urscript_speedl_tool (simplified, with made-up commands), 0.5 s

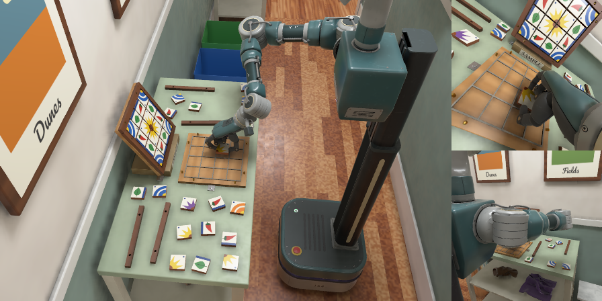R -15 1075 965, -4 99 -10, -99 -3 10, 24, tips 17 20 107, 17 74 107, 7 45 63, -10 43 56, -22 42 51. Base. Camera 1105, 0 74 67, 100 0 0

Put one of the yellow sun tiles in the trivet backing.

speedl(in_tool([0.001, 0.004, 0.029, -0.06, -0.06, 0.01]), a=5)
rq_move(230)
set_thumb([0.000, 0.000, 0.000])
set_index([0.000, 0.000, 0.000])
set_middle([0.000, 0.000, 0.000])
set_ring([0.000, 0.000, 0.000])
set_little([0.000, 0.000, 0.000])
set_base([0.000, 0.000, 0.000])
